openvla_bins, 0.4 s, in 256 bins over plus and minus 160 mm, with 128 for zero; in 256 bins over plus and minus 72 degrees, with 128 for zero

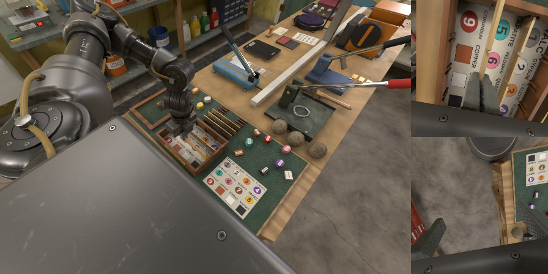R 340 157 215, 0 57 82, -74 -55 38, 110. L -88 -1 723, -2 55 83, 70 -58 41, 3. Base. Head 42 55. Camera 681, 0 -57 -82

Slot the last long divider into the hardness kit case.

128 128 128 128 128 128 255 128 134 136 126 129 127 0 128 128 128 128 128
